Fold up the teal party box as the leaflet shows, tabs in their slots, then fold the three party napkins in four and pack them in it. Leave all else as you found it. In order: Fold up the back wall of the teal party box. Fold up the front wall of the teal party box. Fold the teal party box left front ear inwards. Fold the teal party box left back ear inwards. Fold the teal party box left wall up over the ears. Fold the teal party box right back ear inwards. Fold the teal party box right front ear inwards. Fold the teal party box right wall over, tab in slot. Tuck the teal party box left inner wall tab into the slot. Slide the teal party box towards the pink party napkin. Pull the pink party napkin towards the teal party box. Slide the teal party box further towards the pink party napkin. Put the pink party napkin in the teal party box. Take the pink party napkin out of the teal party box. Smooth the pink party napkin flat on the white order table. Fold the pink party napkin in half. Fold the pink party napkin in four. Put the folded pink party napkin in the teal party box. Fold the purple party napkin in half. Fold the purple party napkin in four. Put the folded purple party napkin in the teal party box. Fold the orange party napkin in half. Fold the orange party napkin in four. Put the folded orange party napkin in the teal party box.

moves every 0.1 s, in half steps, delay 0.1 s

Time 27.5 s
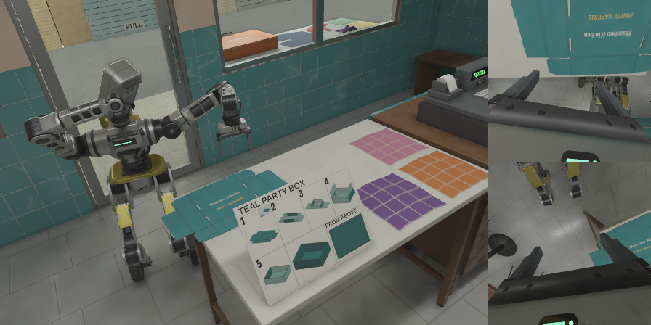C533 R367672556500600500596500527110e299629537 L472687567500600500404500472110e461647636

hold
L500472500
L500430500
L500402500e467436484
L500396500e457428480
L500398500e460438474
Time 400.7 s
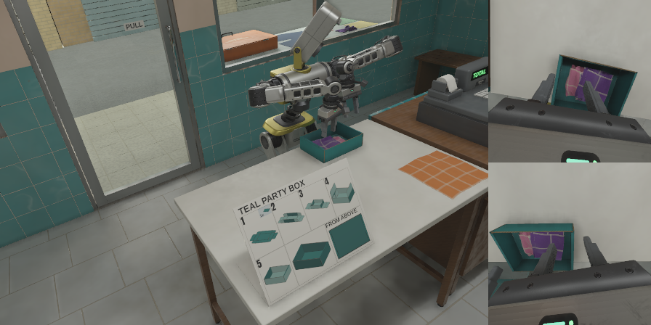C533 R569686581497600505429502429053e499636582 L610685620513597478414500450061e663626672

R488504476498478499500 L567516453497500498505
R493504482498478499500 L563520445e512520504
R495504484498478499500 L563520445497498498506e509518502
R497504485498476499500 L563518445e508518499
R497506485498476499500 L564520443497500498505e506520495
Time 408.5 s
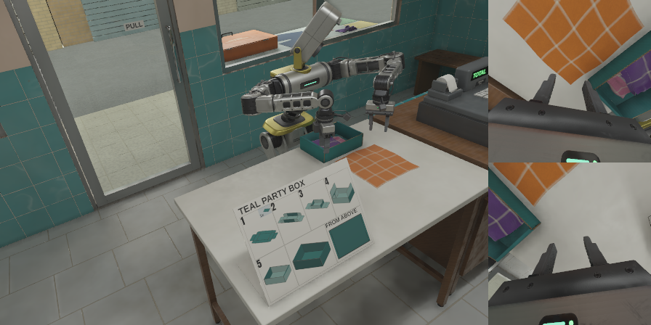C533 R562691562500600500510500400053e493642581 L631695600502600497412503548052e665642666

hold
hold
R530518500500492500500 L510516487500512500500
R563536501500482500500 L521532476502526501500
R576546500500480500500 L528540471503530500500
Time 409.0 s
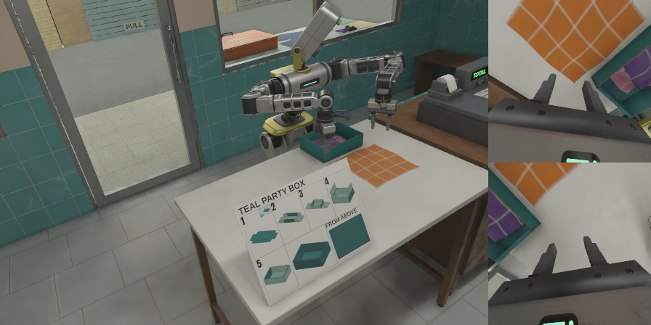C533 R567694563500600500514500401053e499643580 L633697599501600497416503555052e664645664

R573544501500480500500 L526538472501530498500
R572544502500480500500 L524536473500532500500
R574544502500480500500 L526538472502530501500e489514481
R574544499498480499500 L525538471502530501500e487516480
R571544499498478499500 L525534471500530500500
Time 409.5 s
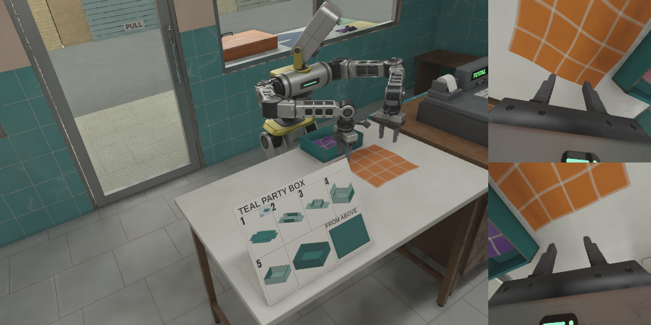C533 R587706563499600501533501405053e519649579 L640707591500600499435501576052e662650660

R573544501500478500500 L526536472500530500500
R570544501501482498500 L525538474500528500500
R543550500500490497500 L515546484500518500500
R513554500498496499500 L505552494
R500542500 L498544499
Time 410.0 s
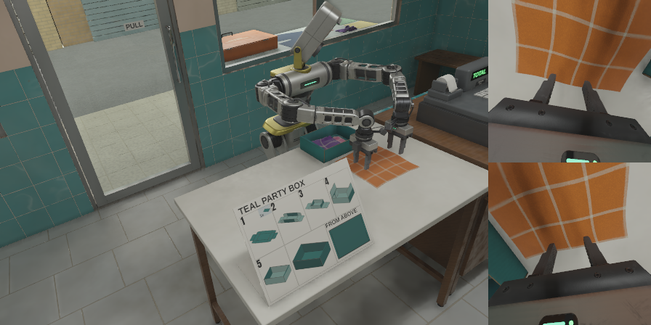C533 R602719563500600501546501411053e533657582 L646718585500600500454500589052e659657656

R500526500 L500528500
R500512500 L500512500500500500500
hold
hold
hold
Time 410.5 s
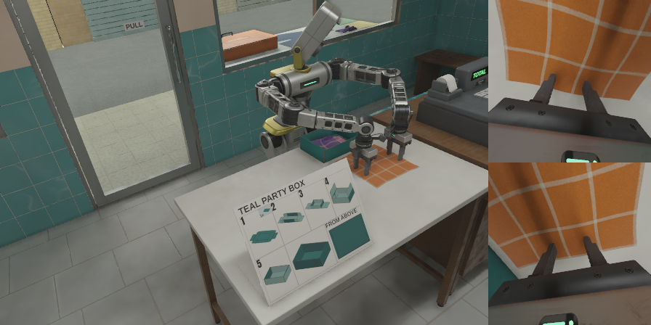C533 R602724563500600500547500411052e534658582 L646724585500600500454500589052e659659656

L500500500
R500502500500500500492 L500500500500500500492
hold
R498502499500500500492 L500500500500500500492
hold
R499502502500500500497
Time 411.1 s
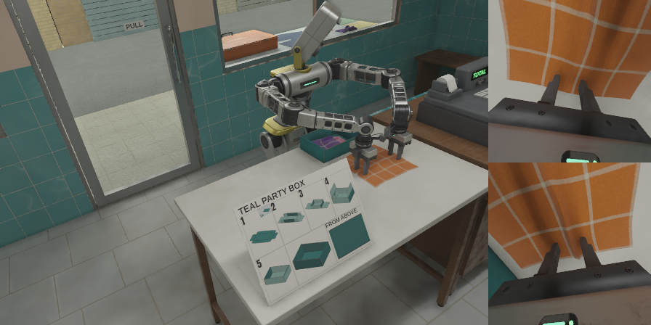C533 R602724562500600500546500411040e533658582 L646724585500600500454500589037e659659656

hold
R500502500
R500502500502500501492 L500502500500500500492
hold
R500502500500500500496 L500500500500500500496
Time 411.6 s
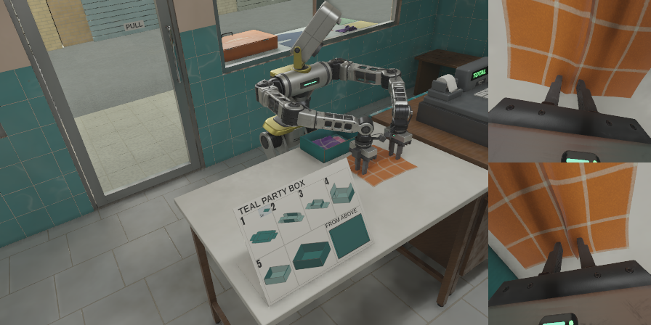C533 R602724563500600500546500411029e534658582 L646724585500600500454500589029e659659656

hold
hold
R500502500500500500492 L500500500500500500492
hold
R500502500500500500494 L500500500500500500495
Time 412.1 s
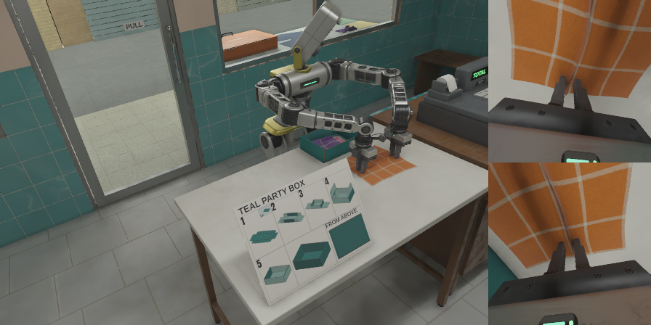C533 R602724563500600500546500411017e533658582 L645724585500600500454500589017e659659656

hold
R500502500500500500495 L501500498500500500495
hold
R500502500500500500497 L500502500500500500497
hold
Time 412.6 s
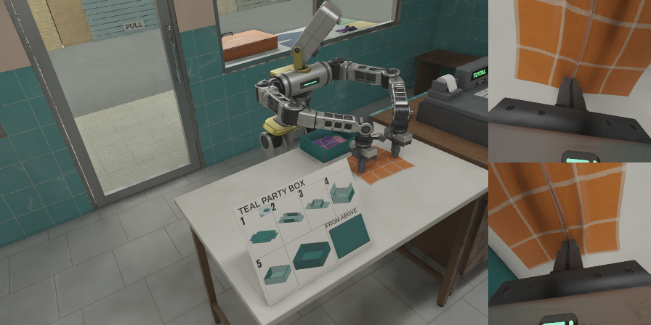C533 R602724563500600500546500411002e533658582 L646724585500600500454500589002e659659656

hold
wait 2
R500492500 L500490500
R500482500 L500480500
R500474500 L500474500
R500472497 L500474500
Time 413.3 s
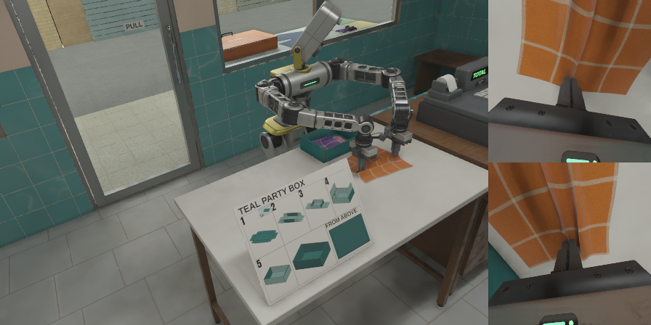C533 R602721563500600500546500411002e533657582 L646721585500600500454500589002e659658656

R499464494497498498500 L497464498497500498500e502474504
R497452490492498497500 L496452495494498495500
R496446489492498497500 L495446496494496495500
R497446490492496497500 L495446496492496497500
R497446490492496497500 L495446494491498495500
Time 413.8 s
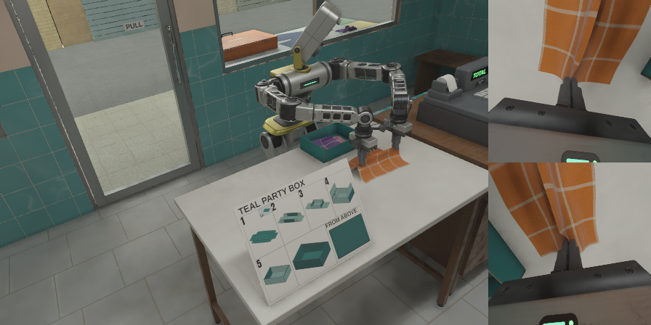C533 R602710561502600496548495412002e530650581 L645709584503600495452505588002e660651657

R497446488491498495500 L493446492491498495500
R490446477489498494500 L489446481489498494500
R484446468488498493500 L485446471488496493500e483468489
R483446464486498492500 L480446467487496490500e477466484
R483450464486498492500 L480448467486498492500e478470486
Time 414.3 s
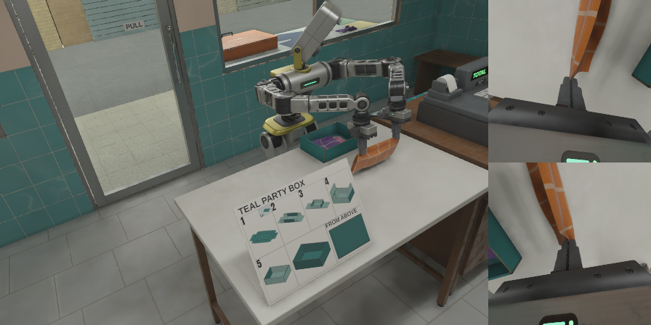C533 R599695555508599486549484415002e524643581 L642695579508599485450517585002e657643656

R481466465489498494500 L480466467489500494500
R483484467492500494500 L482484468491500495500
R483496467494500495500 L483496469494500495500
R483496469492500497500 L483496469494500495500
R482496471492500497500 L482496471492500497500
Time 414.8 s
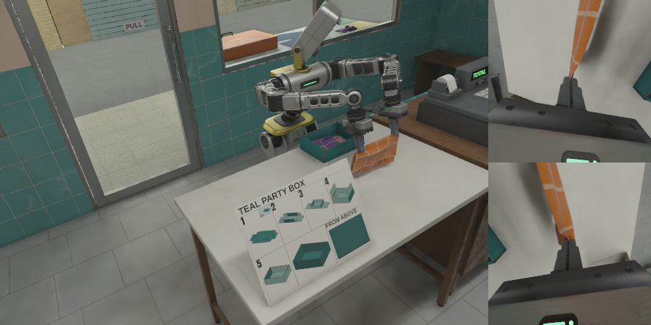C533 R594688546514596477549474417002e518642580 L636688571514596477451526583002e651641651

R484496472492500497500 L484494472492500497500
R491496483 L491496483
R496498495 L496500495498500499500
hold
hold
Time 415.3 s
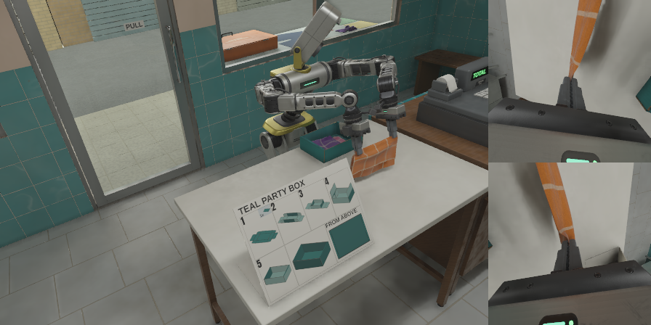C533 R592687541515595474548470418002e516642580 L634687566516595473452531582002e648641649

hold
hold
hold
hold
hold
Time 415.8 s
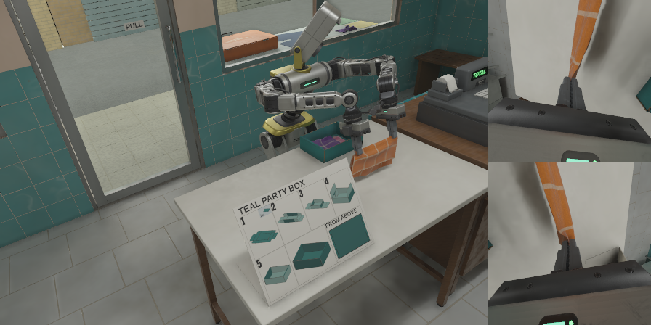C533 R592687541515595474548470418002e515642580 L634687566515595473452531582002e648641649

hold
hold
hold
hold
hold
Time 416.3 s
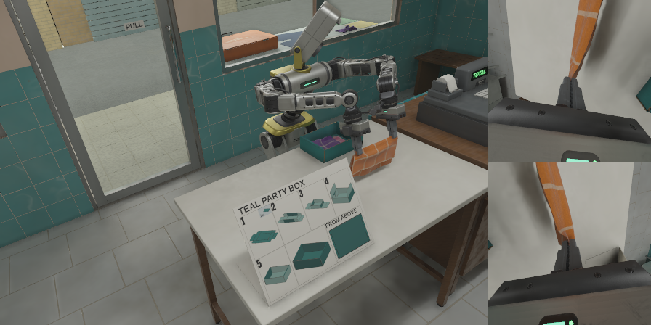C533 R592687541515595474548470418002e516642580 L634687566515595473452531582002e648641649

hold
hold
hold
hold
hold
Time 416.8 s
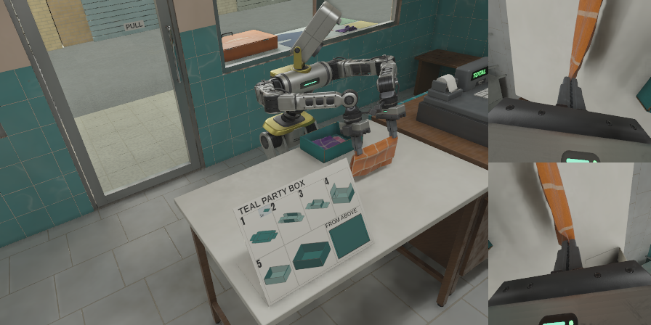C533 R592687541515595474548470418002e516642580 L634687566515595473452531582002e648641649

R499510502 L499508502
R498518503 L498516503
R498522503 L498522503
R496520505 L496522505
R493520512e488502499 L493520512
R489518517503500500500e483500499 L488520519502500501500
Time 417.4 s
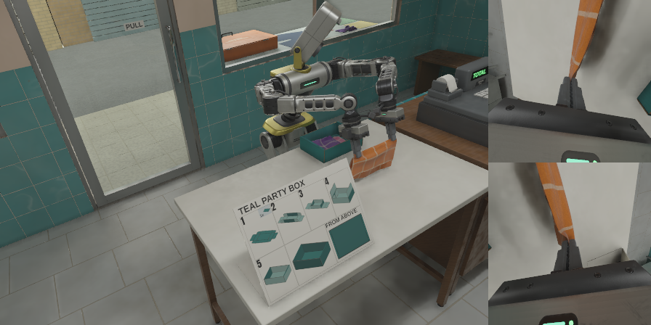C533 R591692543515595474548470418002e513644579 L633692567516595473452531582002e650643650

R488518521 L488520521
R486520522502500501500 L487520523502500501500
R485522526 L486520525503500502500
R482524529503500502500 L484524528e511502509
R482526529 L482526529e513498513
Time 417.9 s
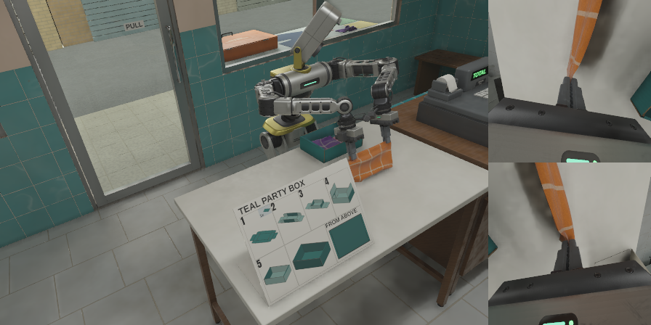C533 R587698549515596475549471418002e508645579 L629697574514596475451529582002e654644653

R481526528 L482526529503500500500
R484530528503500502500 L484528528504500501500
R485536526 L484536528506500502500
R485538526506500502500 L485540526505500504500
R483538525 L485540526503500502500
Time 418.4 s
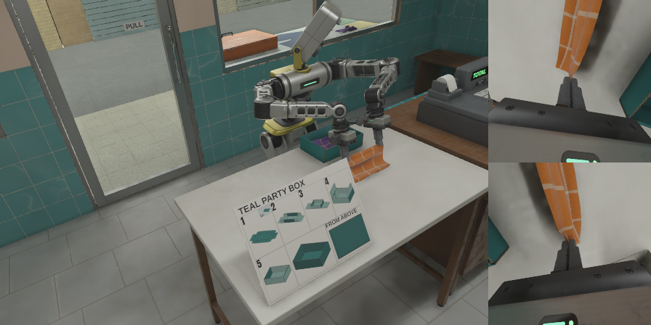C533 R583706557513597478549474417002e504648579 L625706581513597478451525583002e656647654

R483538525503500502500 L486538525503500502500
R486536525503500502500 L486536525505500504500
R487530523505500504500 L487530523505500504500
R487522520505500504500 L487522523504500501500
R487520520503500502500 L487520520504500501500
